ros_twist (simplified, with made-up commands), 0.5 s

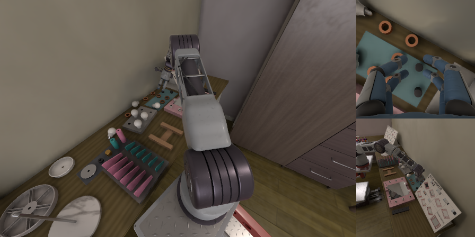R 988 -380 62, 29 27 -92, 68 -74 -1, 32, tips 18 -24 147, 18 24 147, -18 24 146, -18 -24 146. Base. Camera 296 133 571, 49 -50 -72, -71 -70 0

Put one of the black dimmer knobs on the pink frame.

twist: {linear: {x: 0.016, y: 0.000, z: -0.027}, angular: {x: -0.01, y: 0.00, z: -0.01}}
gripper: {position: 0.032}
thumb: {thumb_x: 0.000, thumb_y: 0.000, thumb_z: 0.000}
index: {index_x: 0.000, index_y: 0.000, index_z: 0.000}
middle: {middle_x: 0.000, middle_y: 0.000, middle_z: 0.000}
ring: {ring_x: 0.000, ring_y: 0.000, ring_z: 0.000}
cmd_vel: {linear: {x: 0.000, y: 0.000}, angular: {z: 0.000}}
